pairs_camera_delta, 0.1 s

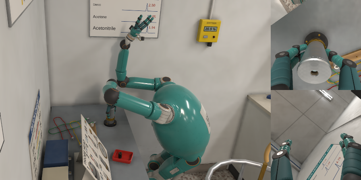R 68 -465 1773, 59 -67 -45, 47 -17 86, 126, tips 0 -75 146, 12 74 147, -12 74 147. L -173 171 1933, -8 90 44, -31 40 -86, 45, tips 0 31 145, 12 -30 146, -12 -31 146. Base. Camera 1872, 8 -91 -42

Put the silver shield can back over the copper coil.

R: position x=+0 y=+0 z=+0 thumb thumb_x=+0 thumb_y=+0 thumb_z=+0 index index_x=+0 index_y=+0 index_z=+0 middle middle_x=+0 middle_y=+0 middle_z=+0 | L: position x=+0 y=+6 z=+3 rotation rx=+0.4 ry=-0.7 rz=-0.7 grip=+4 thumb thumb_x=+0 thumb_y=+2 thumb_z=+0 index index_x=+0 index_y=-3 index_z=+0 middle middle_x=+0 middle_y=-3 middle_z=+0 | base forward=+0 left=+0 turn_left=+0.0
